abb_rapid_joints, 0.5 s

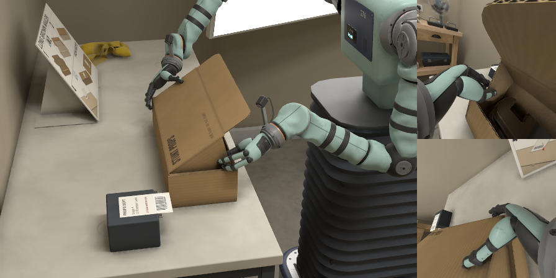R joints 91 49 -126 69 33 40 154, 602 -139 120, -13 97 -20, 83 0 -56, 81, tips 15 -21 98, 18 98 99, 4 99 100. L joints 4 3 -10 121 -16 -71 127, 503 236 110, 84 -27 -47, -31 -95 0, 1, tips 18 -33 104, 19 -48 107, 3 -44 105. Torso joints 260. Base. Camera 737 1371 818, -15 -86 -49, -98 17 0
T_ROB_R: MoveAbsJ [91.3,49.4,-125.7,69.3,33.3,40.3,153.8], vmax, fine, tool0;
T_ROB_R: g_MoveTo 80.6;
T_ROB_R: Set_thumb [15.3,-20.9,98.0];
T_ROB_R: Set_index [17.9,98.1,99.1];
T_ROB_R: Set_middle [3.9,98.6,99.9];
T_ROB_L: MoveAbsJ [3.7,2.8,-10.0,121.2,-15.6,-71.0,127.5], vmax, fine, tool0;
T_ROB_L: g_MoveTo 0.6;
T_ROB_L: Set_thumb [17.9,-33.1,104.2];
T_ROB_L: Set_index [19.0,-48.4,107.0];
T_ROB_L: Set_middle [2.6,-44.3,105.3];
Set_torso [260.2];
Set_base [0.0,0.0,0.0];

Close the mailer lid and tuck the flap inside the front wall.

T_ROB_R: MoveAbsJ [90.7,49.3,-125.3,69.2,33.5,40.0,153.1], vmax, fine, tool0;
T_ROB_R: Set_thumb [10.0,-18.4,98.7];
T_ROB_R: Set_index [18.0,98.3,98.7];
T_ROB_R: Set_middle [3.5,98.5,99.9];
T_ROB_L: MoveAbsJ [3.3,6.9,-12.5,124.3,-13.0,-75.9,131.7], vmax, fine, tool0;
T_ROB_L: g_MoveTo 27.5;
T_ROB_L: Set_thumb [14.1,-20.9,104.6];
T_ROB_L: Set_index [18.0,-62.2,104.1];
T_ROB_L: Set_middle [3.0,-60.8,104.4];
